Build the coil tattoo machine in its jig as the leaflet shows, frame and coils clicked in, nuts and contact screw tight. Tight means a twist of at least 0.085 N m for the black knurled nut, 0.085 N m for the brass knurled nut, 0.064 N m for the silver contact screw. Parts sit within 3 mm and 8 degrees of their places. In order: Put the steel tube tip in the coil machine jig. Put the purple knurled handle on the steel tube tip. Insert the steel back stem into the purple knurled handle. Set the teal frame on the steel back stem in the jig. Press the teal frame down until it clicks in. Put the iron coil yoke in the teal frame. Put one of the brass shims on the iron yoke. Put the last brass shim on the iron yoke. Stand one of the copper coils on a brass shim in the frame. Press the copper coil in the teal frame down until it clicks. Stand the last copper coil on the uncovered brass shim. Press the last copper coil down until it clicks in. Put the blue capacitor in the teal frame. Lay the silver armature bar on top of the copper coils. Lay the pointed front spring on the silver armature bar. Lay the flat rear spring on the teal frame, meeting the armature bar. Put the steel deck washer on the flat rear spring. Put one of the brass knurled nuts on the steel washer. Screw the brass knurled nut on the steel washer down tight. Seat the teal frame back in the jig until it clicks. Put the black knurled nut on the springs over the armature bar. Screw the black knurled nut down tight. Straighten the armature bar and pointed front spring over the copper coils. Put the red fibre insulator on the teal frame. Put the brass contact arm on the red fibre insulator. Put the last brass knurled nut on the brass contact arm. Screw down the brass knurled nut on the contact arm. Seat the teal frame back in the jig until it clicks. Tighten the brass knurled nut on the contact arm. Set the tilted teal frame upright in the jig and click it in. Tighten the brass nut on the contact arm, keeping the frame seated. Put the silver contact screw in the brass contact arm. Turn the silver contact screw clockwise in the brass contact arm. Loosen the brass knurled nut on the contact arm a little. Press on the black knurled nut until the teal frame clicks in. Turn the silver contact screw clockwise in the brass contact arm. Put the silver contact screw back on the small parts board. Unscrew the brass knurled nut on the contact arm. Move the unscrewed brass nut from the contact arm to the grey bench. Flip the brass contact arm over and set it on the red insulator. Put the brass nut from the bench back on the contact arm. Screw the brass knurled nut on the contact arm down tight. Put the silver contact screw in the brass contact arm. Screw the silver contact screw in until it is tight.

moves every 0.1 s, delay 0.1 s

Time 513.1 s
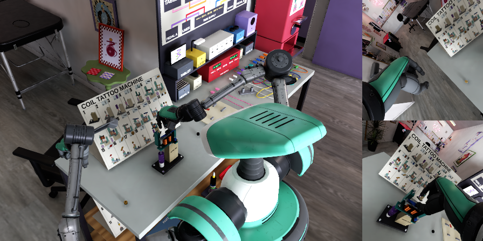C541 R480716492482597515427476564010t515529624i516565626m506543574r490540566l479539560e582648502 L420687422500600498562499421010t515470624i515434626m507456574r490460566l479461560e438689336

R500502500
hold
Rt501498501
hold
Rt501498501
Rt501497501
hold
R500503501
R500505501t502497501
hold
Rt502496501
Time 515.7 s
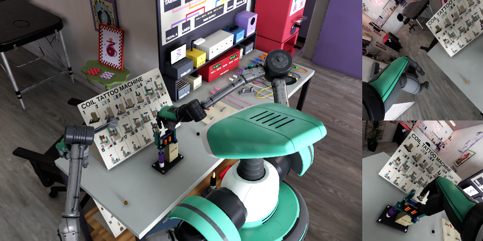C541 R480716492481597515427476564009t515530623i516565626m506543574r490540566l479539560e582649502 L420687422500600498562499421010t515470624i515434626m507456574r490460566l479461560e438689336

R500509501
hold
hold
R500509501t503491503
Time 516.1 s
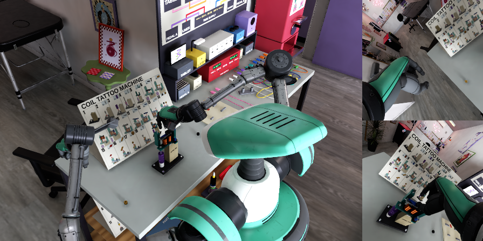C541 R480716492481597515427476564008t515531624i516565626m506543574r490540566l479539560e582649502 L421687422500600498562499421010t515470624i515434626m507456574r490460566l479461560e438689336

Rt503490503
hold
Rt503489502
Rt503489502
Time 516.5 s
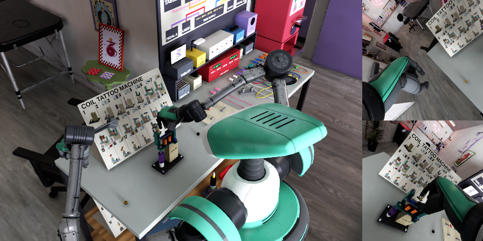C541 R480716492481597515427476564008t515531624i516565626m506543574r490540566l479539560e582649502 L421687422500600498562499421010t515470624i515434626m507456574r490460566l479461560e438689336

hold
Rt503488502
hold
hold
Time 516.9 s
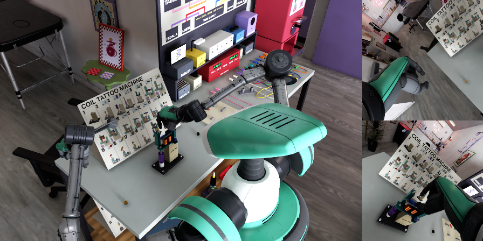C541 R480716492481597515427476564009t515530624i516565626m506543574r490540566l479539560e582649502 L420687422500600498562499421010t515470624i515434626m507456574r490460566l479461560e438689336

R500504501t503488502
R500499501t503487501
R499494501t503488501
R500490500
